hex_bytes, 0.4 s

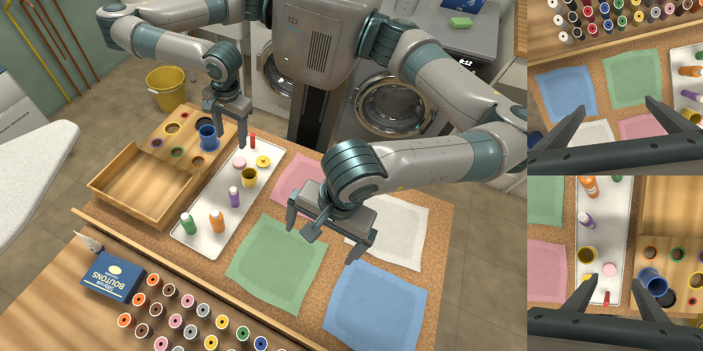R -86 649 580, 0 100 1, -85 -1 53, 72. L 128 581 230, 0 100 0, -85 0 53, 128. Base. Camera 1585, 1 82 57, 100 -2 0

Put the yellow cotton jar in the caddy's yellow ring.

9245258B18008008007007FF7FB801800800800000800800800
